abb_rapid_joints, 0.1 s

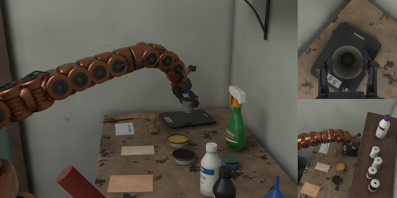R joints 68 25 -1 2 13 23 158, 434 -766 88, 38 -39 -84, -72 -69 -1, 62. Torso joints 505. Camera -952 -491 562, 95 -7 -31, -8 -100 -2
MoveAbsJ [68.3,24.9,-0.6,1.7,12.6,22.6,157.9], vmax, fine, tool0;
g_MoveTo 62.0;
Set_torso [505.3];

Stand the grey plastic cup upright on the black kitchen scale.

MoveAbsJ [68.2,24.9,-0.5,1.8,12.6,22.2,157.8], vmax, fine, tool0;
g_MoveTo 60.5;
